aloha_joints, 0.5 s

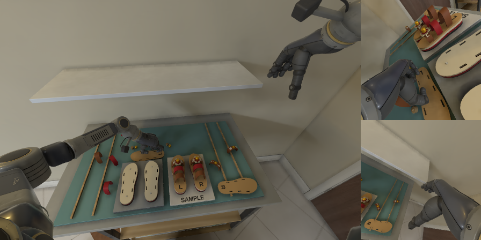R joints 47 99 -37 90 72 -115 34, 484 -256 480, 0 0 -100, 100 0 0, 96, tips 15 -12 123, 21 106 124, 4 106 125, -13 107 122, -28 104 102. L joints 44 71 -101 64 114 -56 -73, 536 173 34, 0 0 -100, -18 98 0, 24, tips 16 -20 106, 16 -75 107, 6 -44 74, -10 -40 66, -21 -39 60. Torso joints 602. Base. Camera 117 4 669, 73 4 -68, 5 -100 0
[0.764, 1.237, -1.756, 1.112, 1.991, -0.970, -1.277, 0.25, 0.016, -0.020, 0.106, 0.016, -0.075, 0.107, 0.006, -0.044, 0.074, -0.010, -0.040, 0.066, -0.021, -0.039, 0.060, 0.816, 1.729, -0.637, 1.572, 1.256, -2.009, 0.588, 1.00, 0.015, -0.012, 0.123, 0.021, 0.106, 0.124, 0.004, 0.106, 0.125, -0.013, 0.107, 0.122, -0.028, 0.104, 0.102, 0.602, 0.000, 0.000, 0.000]

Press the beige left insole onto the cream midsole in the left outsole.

[0.747, 1.204, -1.753, 1.068, 1.985, -0.972, -1.305, 0.26, 0.017, -0.019, 0.106, 0.016, -0.075, 0.107, 0.006, -0.044, 0.075, -0.010, -0.040, 0.066, -0.021, -0.039, 0.060, 0.816, 1.729, -0.638, 1.572, 1.256, -2.009, 0.588, 1.00, 0.015, -0.012, 0.123, 0.021, 0.106, 0.124, 0.004, 0.106, 0.125, -0.013, 0.107, 0.122, -0.028, 0.104, 0.102, 0.602, 0.000, 0.000, 0.000]
